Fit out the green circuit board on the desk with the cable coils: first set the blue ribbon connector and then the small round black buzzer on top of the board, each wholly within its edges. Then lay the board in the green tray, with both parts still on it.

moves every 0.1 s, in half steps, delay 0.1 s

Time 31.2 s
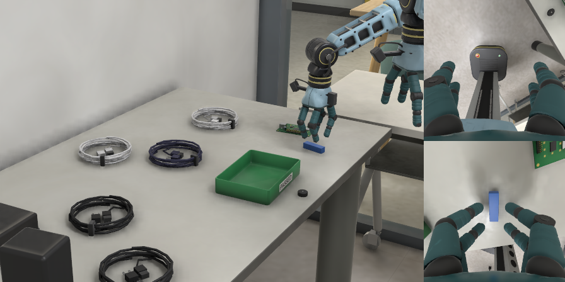C522 R571673689500600500569500572031t519476631i519524631m481524631r481476631e640585701 L597615576500600500477500597112t519566631i519434631m481434631r481566631e618570503

R500538498
R500534498500500500500
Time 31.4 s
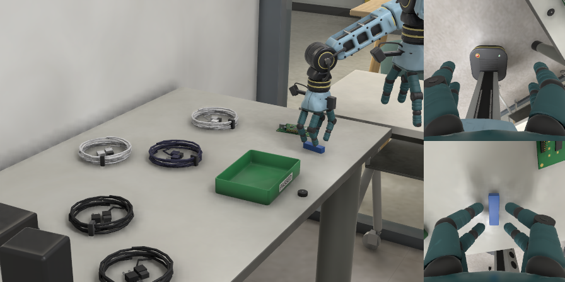C522 R571676690500600500569500572031t519476631i519524631m481524631r481476631e639587700 L597615576500600500477500597112t519566631i519434631m481434631r481566631e618570503

R502524500
R502514500
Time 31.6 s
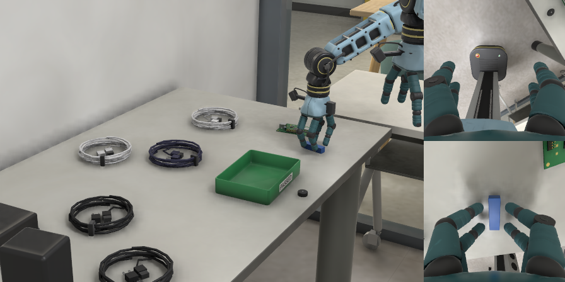C522 R570680689500600500569500572031t519476631i519524631m481524631r481476631e638588700 L597615576500600500477500597112t519566631i519434631m481434631r481566631e618570503

hold
R502500498
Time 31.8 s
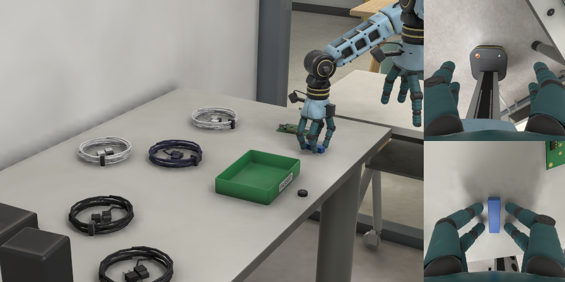C522 R570681690500600500569500572031t519476631i519524631m481524631r481476631e637589700 L597615576500600500477500597112t519566631i519434631m481434631r481566631e618570503

Rt500505500i500495500m500495500r500505500
hold
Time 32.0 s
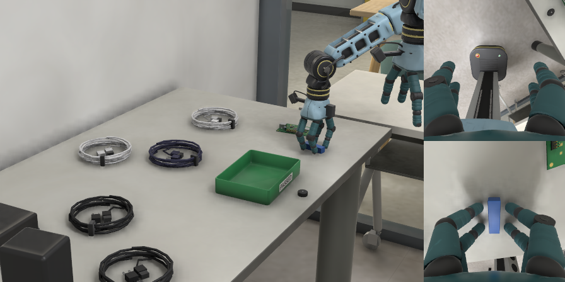C522 R570681690500600500569500572031t519477631i519524631m481524631r481476631e637589700 L597615576500600500477500597112t519566631i519434631m481434631r481566631e618570503

Rt500505500i500495500m500495500r500505500
Rt500505500i500495500m500495500r500505500
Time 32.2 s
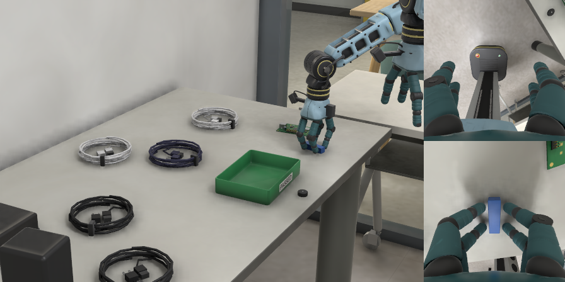C522 R570681690500600500569500572023t519481631i519520631m481520631r481480631e637589700 L597615576500600500477500597112t519566631i519434631m481434631r481566631e618570503

Rt500505500i500495500m500495500r500505500
Rt500505500i500495500m500495500r500505500
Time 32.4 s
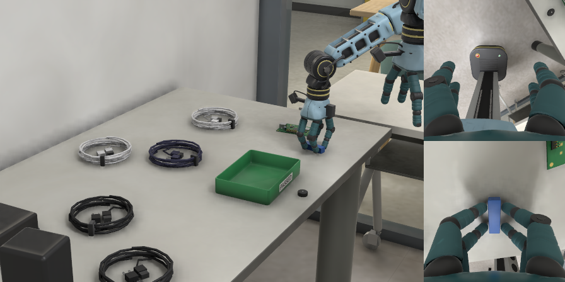C522 R570681690500600500569500572018t519483631i519518631m481518631r481482631e637589700 L597615576500600500477500597112t519566631i519434631m481434631r481566631e618570503

Rt500503500i500497500m500495500r500505500
Rt500503499i500495498m500495498r500505498
Rt500508497i500487495m500488495r500512495
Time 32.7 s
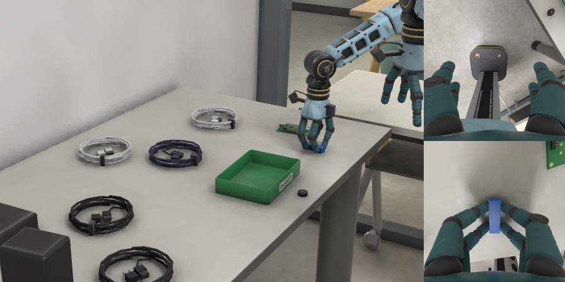C522 R570681690500600500569500572014t519485631i519516631m481515632r481485632e637589700 L597615576500600500477500597112t519566631i519434631m481434631r481566631e618570503

Rt500512494i500480491m500481491r500519491
Rt500513494i500480491m500481491r500519491
hold
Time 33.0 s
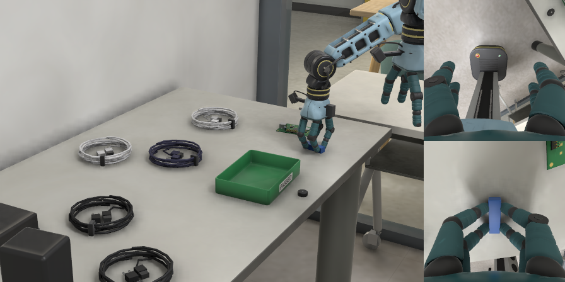C522 R570681690500600500569500572012t519486631i519515631m481515631r481486631e637589700 L597615576500600500477500597112t519566631i519434631m481434631r481566631e618570503

Rt500511495
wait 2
R502482502
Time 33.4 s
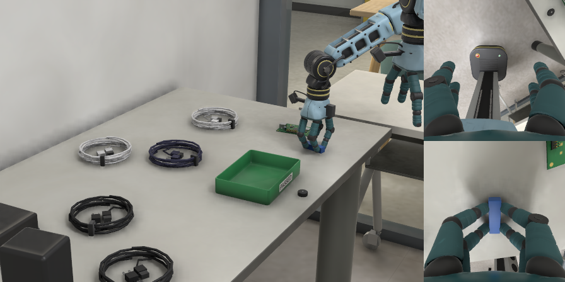C522 R570681690500600500569500572012t519486630i519515631m481514631r481486631e637589700 L597615576500600500477500597112t519566631i519434631m481434631r481566631e618570503

R501466510500498500500
R498452538500490500500
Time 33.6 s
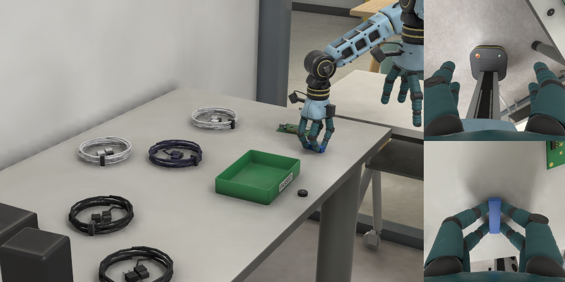C522 R570680690500600500569500572012t519486630i519515631m481514631r481486631e637589700 L597615576500600500477500597112t519566631i519434631m481434631r481566631e618570503

R495450570500480500500
R491462606500466500500
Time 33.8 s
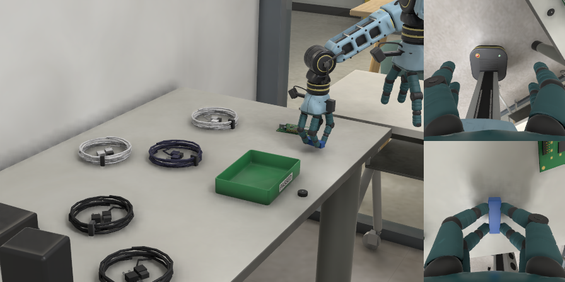C522 R570677692500600500568500573012t519486630i519515631m481514631r481486631e638587700 L597615576500600500477500597112t519566631i519434631m481434631r481566631e618570503

R490476626500454500500
R491488636500448500500
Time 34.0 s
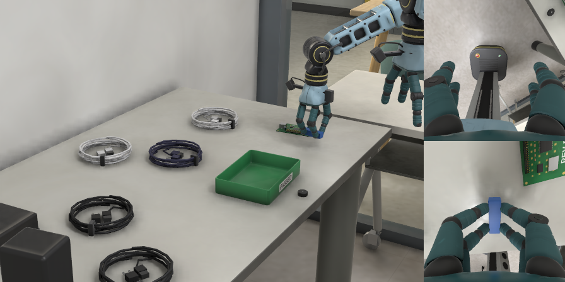C522 R570673700500600500562500579012t519486630i519515631m481514631r481486631e639586701 L597615576500600500477500597112t519566631i519434631m481434631r481566631e618570503

R491494632502450500500
R493498612502460500500
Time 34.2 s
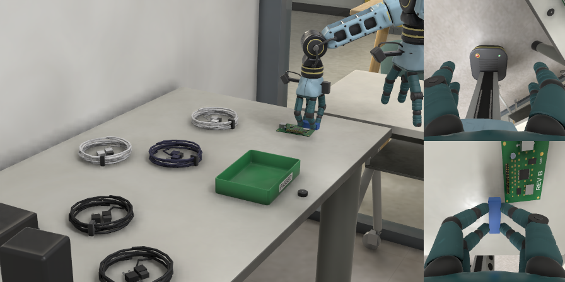C522 R568672711500600499549501587012t519486630i519515631m481514631r481486631e639587700 L597615576500600500477500597112t519566631i519434631m481434631r481566631e618570503

R495498586502474502500
R497498552502486502500
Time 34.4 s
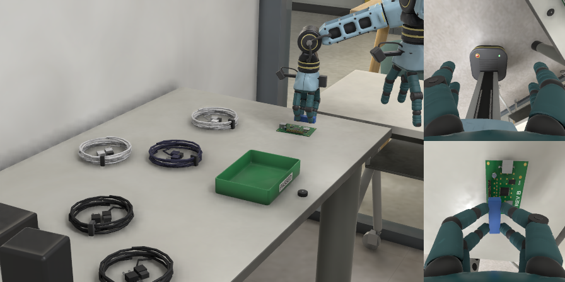C522 R568672722500600499537501593012t519486630i519515631m481514631r481486631e636590700 L597615576500600500477500597112t519566631i519434631m481434631r481566631e618570503

hold
hold
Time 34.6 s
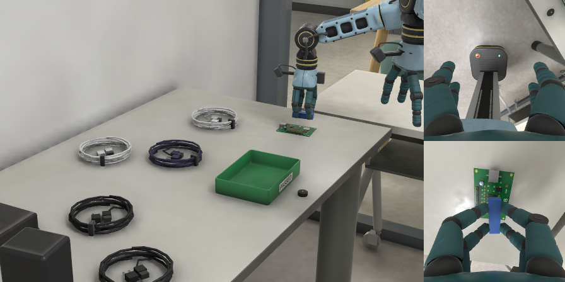C522 R567672728500600499532501595012t519486630i519515631m481514631r481486631e635592700 L597615576500600500477500597112t519566631i519434631m481434631r481566631e618570503

hold
hold
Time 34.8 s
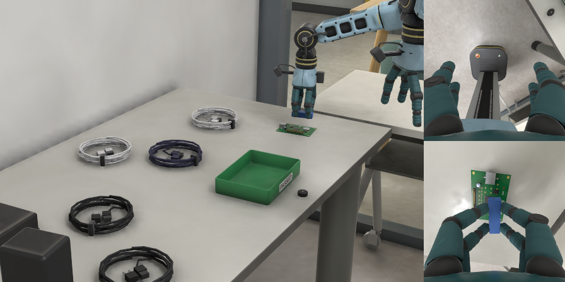C522 R567672729500600499531501595012t519486630i519515631m481514631r481486631e634592700 L597615576500600500477500597112t519566631i519434631m481434631r481566631e618570503

R502508498
R502518498
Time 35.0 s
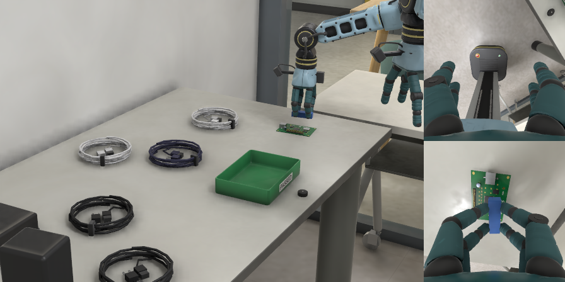C522 R567672729499600500531500595012t519486630i519515631m481514631r481486631e634592700 L597615576500600500477500597112t519566631i519434631m481434631r481566631e618570503

R502526498
R502530500
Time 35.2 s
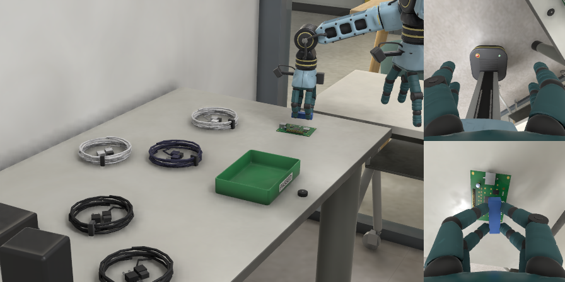C522 R567673729500600500531500595012t519486630i519515631m481514631r481486631e634593700 L597615576500600500477500597112t519566631i519434631m481434631r481566631e618570503

R500526500
R502522498
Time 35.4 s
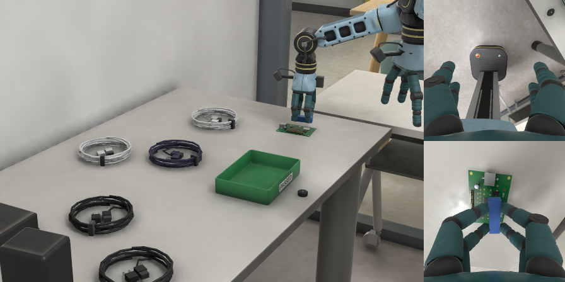C522 R567676729500600500531500595012t519486630i519515631m481514631r481486631e633594699 L597615576500600500477500597112t519566631i519434631m481434631r481566631e618570503

R502514498
R502510498
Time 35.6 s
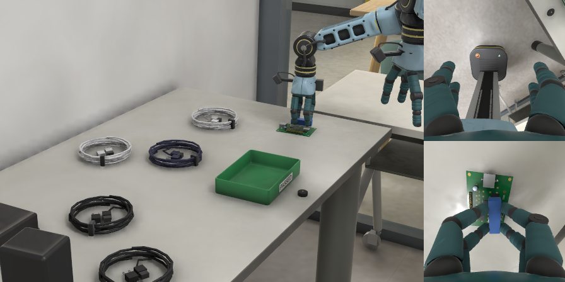C522 R567678729500600500531500595012t519486630i519515631m481514631r481486631e633595699 L597615576500600500477500597112t519566631i519434631m481434631r481566631e618570503

hold
R502502498t500508497i500485494m500485494r500514494
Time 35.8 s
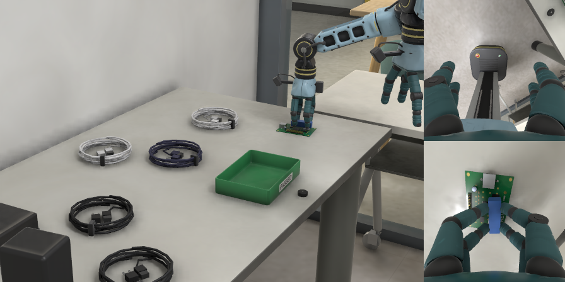C522 R567679729500600500531500595012t519486630i519515631m481514631r481486631e632596699 L597615576500600500477500597112t519566631i519434631m481434631r481566631e618570503

Rt500503499i500495498m500495498r500505498
Rt500499500i500501500m500501500r500499500
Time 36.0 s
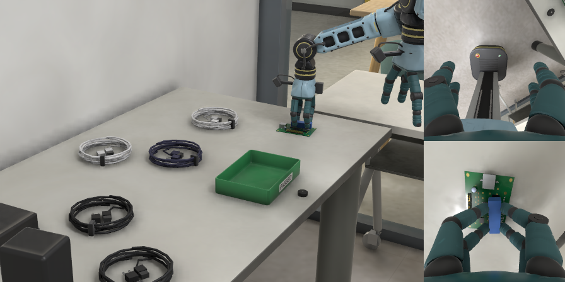C522 R567679729499600500531500595012t519486630i519515631m481515631r481486631e632596699 L597615576500600500477500597112t519566631i519434631m481434631r481566631e618570503

Rt500497500i500503500m500503500r500497500
Rt500495500i500505500m500505500r500496500
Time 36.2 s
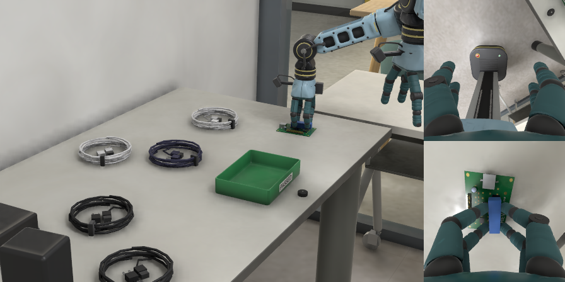C522 R567680729499600500531500595015t519485631i519516631m481516631r481484631e632596699 L597615576500600500477500597112t519566631i519434631m481434631r481566631e618570503

hold
Rr500497500
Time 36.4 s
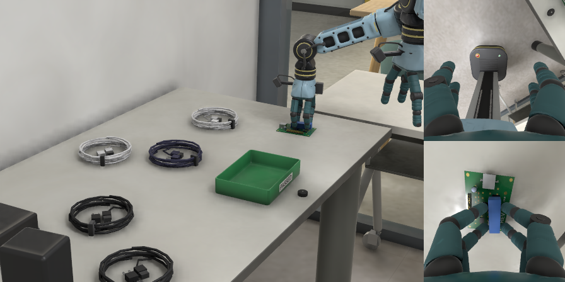C522 R567680729499600500531500595020t519482630i519519631m481518631r481482631e632596699 L597615576500600500477500597112t519566631i519434631m481434631r481566631e618570503

hold
Rt500499500m500501500r500498500
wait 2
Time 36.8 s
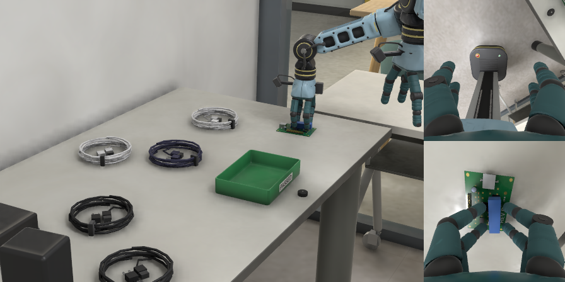C522 R567680729499600500531500595025t519480631i519521631m481521631r481480631e632596699 L597615576500600500477500597112t519566631i519434631m481434631r481566631e618570503

R503480490
R500462478t500494501i500506500m500506500r500494500
R497446445500502498500
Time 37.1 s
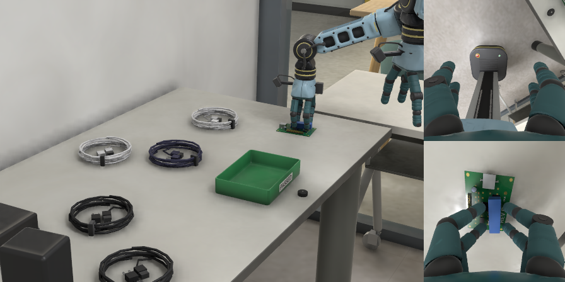C522 R567679728500600500531500595025t519480631i519521631m481521631r481479631e632596699 L597615576500600500477500597112t519566631i519434631m481434631r481566631e618570503

R495442413498506496500
R493448385499508494500t500498500
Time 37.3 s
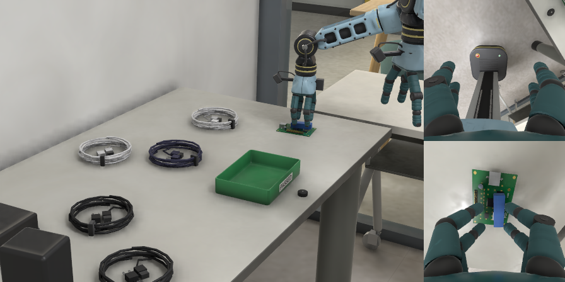C522 R567675725500600500532500595032t519476631i519524631m481524631r481476631e634593700 L597615576500600500477500597112t519566631i519434631m481434631r481566631e618570503

R493458371497512494500
R492470362497512494500
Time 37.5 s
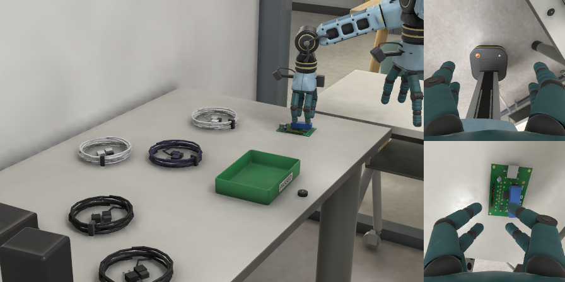C522 R566670716501600500534500594036t519474631i519526631m481526631r481474631e636590700 L597615576500600500477500597112t519566631i519434631m481434631r481566631e618570503

R490478360495514493500
R490484358495516491500
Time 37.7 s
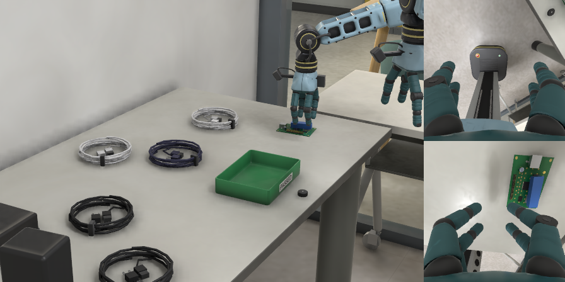C522 R565667705503600499537499593037t519474631i519527631m481527631r481474631e636589700 L597615576500600500477500597112t519566631i519434631m481434631r481566631e618570503

R490486358495516491500
R490490358495516491500
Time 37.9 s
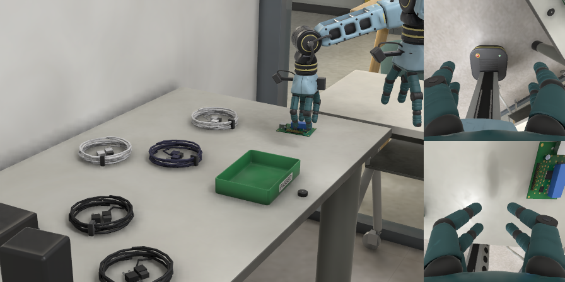C522 R564666693505600498541500591037t519474631i519527631m481527631r481473631e635590700 L597615576500600500477500597112t519566631i519434631m481434631r481566631e618570503

R490492358495516491500
R492496359495518491500e448550479
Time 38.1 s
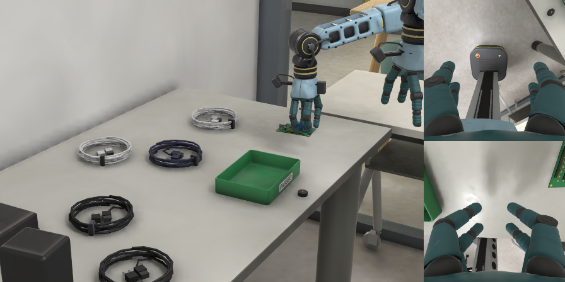C522 R563665681507600497545499589037t519474631i519527631m481527631r481473631e632594699 L597615576500600500477500597112t519566631i519434631m481434631r481566631e618570503

R492498359493518491500e444548472
R492500360495516493500
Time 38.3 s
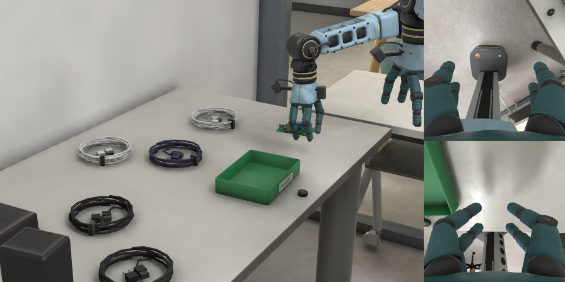C522 R562665669510599495550499587037t519474631i519527631m481527631r481473631e628598697 L597615576500600500477500597112t519566631i519434631m481434631r481566631e618570503

R492504360495516493500
R492508360495514493500
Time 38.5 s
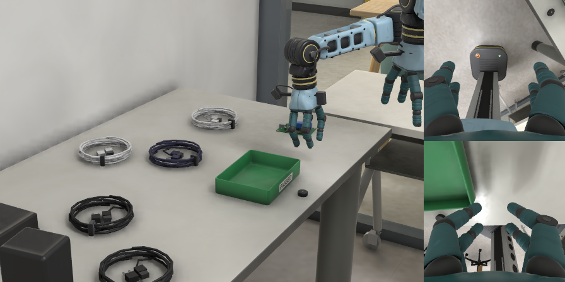C522 R561665657512599493554500584037t519474631i519527631m481527631r481473631e623602695 L597615576500600500477500597112t519566631i519434631m481434631r481566631e618570503

R492510360495514493500
R492516362494512495500
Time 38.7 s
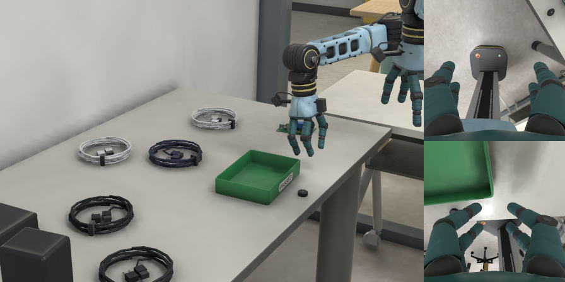C522 R560666646513599491558499581037t519474631i519527631m481527631r481473631e618606691 L597615576500600500477500597112t519566631i519434631m481434631r481566631e618570503

R493522371494512495500
R494528397
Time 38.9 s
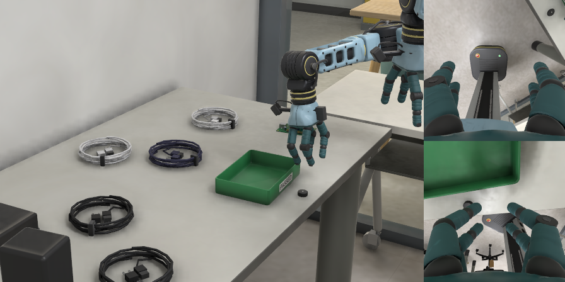C522 R559667634515598490561499579037t519474631i519527631m481527631r481473631e612611686 L597615576500600500477500597112t519566631i519434631m481434631r481566631e618570503

R497530425496506500500
R500522460
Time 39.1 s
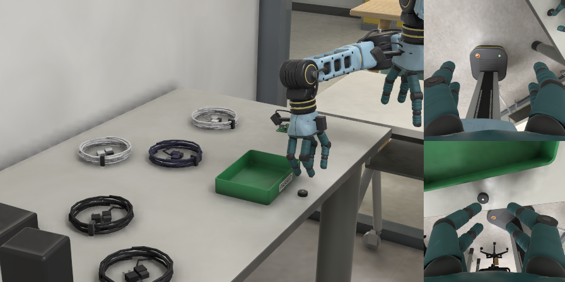C522 R558669624516598488563499577037t519474631i519527631m481527631r481473631e608615680 L597615576500600500477500597112t519566631i519434631m481434631r481566631e618570503

hold
R503502494
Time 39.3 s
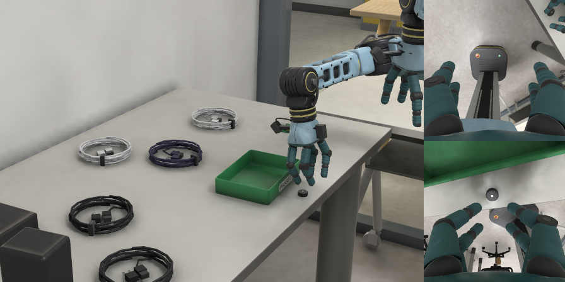C522 R558672619516598487564500577037t519474631i519527631m481527631r481473631e606616678 L597615576500600500477500597112t519566631i519434631m481434631r481566631e618570504

R502500498500500500500
hold
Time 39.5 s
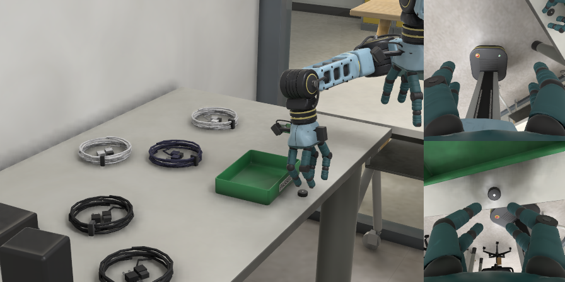C522 R558672619516598487564500577037t519474631i519527631m481527631r481473631e606617678 L597615576500600500477500597112t519566631i519434631m481434631r481566631e618570504

hold
R502510500
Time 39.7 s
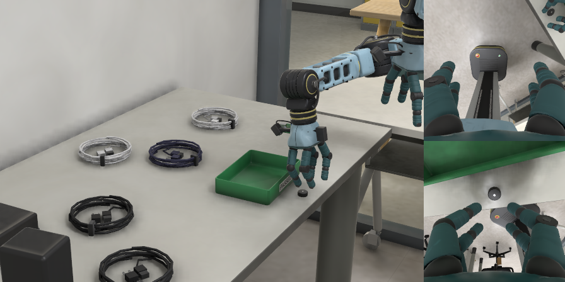C522 R558672618516598487564500577037t519474631i519527631m481527631r481473631e606617678 L597615576500600500477500597112t519566631i519434631m481434631r481566631e618570503

R500522500
R500534500
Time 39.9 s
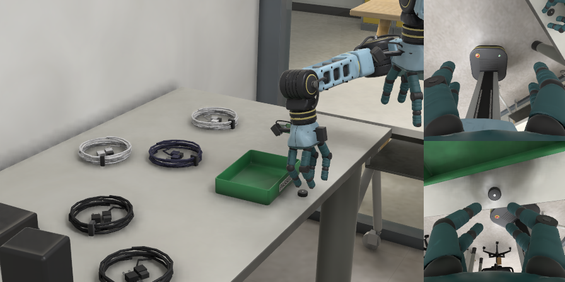C522 R558673618516598487564500577037t519474631i519527631m481527631r481473631e606617678 L597615576500600500477500597112t519566631i519434631m481434631r481566631e618570503

R500536500
R502532500
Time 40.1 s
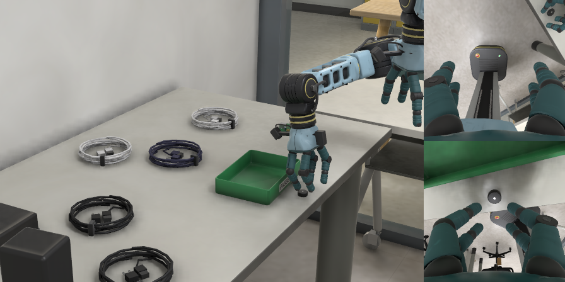C522 R558675619516598487564500576037t519474631i519527631m481527631r481473631e606618677 L597615576500600500477500597112t519566631i519434631m481434631r481566631e618570503

R502524500
R502514498
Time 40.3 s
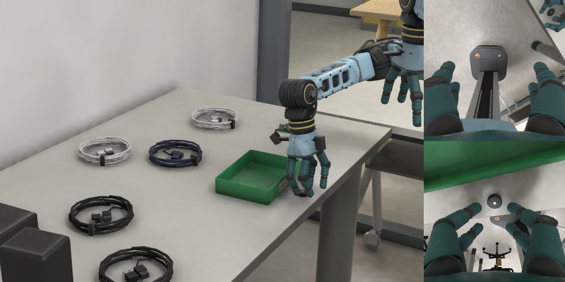C522 R558679619516598487564500577037t519474631i519527631m481527631r481473631e606619677 L597615576500600500477500597112t519566631i519434631m481434631r481566631e618570503

hold
hold
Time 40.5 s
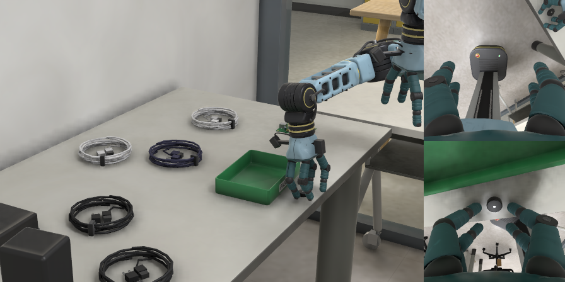C522 R558680619516598487564500577037t519474631i519527631m481527631r481473631e606619677 L597615576500600500477500597112t519566631i519434631m481434631r481566631e618570503

Rt500506500i500494500m500494500r500506500
Rt500512500i500488500m500488500r500512500
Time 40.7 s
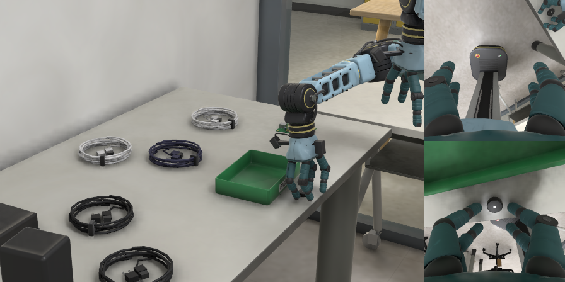C522 R558680619516598487564500576036t519474631i519527631m481527631r481474631e606619676 L597615576500600500477500597112t519566631i519434631m481434631r481566631e618570503

Rt500509500i500491500m500491500r500509500
R502500500t500506499i500491498m500491498r500508498
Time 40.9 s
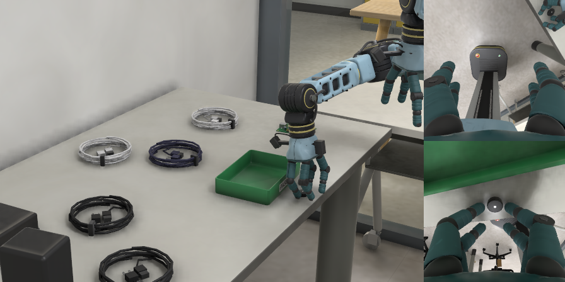C522 R558680619516598487564500577023t519481631i519521631m481520631r481480631e606619677 L597615576500600500477500597112t519566631i519434631m481434631r481566631e618570503

Rt500509496i500484494m500485494r500514494
Rt500513494i500479491m500482492r500518492
